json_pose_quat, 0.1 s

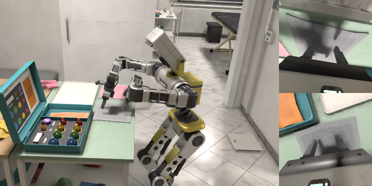R 445 -204 54, 25 -11 -96, -39 -92 1, 59. L 310 -148 53, 31 -13 -94, 39 92 0, 60. Base. Camera 799 1439 955, -31 -84 -43, -94 33 5
{"right": {"position": [0.445, -0.204, 0.054], "rotation": [0.031, 0.970, -0.198, 0.136], "gripper": 0.059}, "left": {"position": [0.310, -0.148, 0.053], "rotation": [0.169, 0.197, 0.965, -0.034], "gripper": 0.060}, "base": [0.000, 0.000, 0.000]}

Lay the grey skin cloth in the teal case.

{"right": {"position": [0.445, -0.204, 0.035]}, "left": {"position": [0.310, -0.148, 0.034], "rotation": [0.169, 0.197, 0.965, -0.035]}}
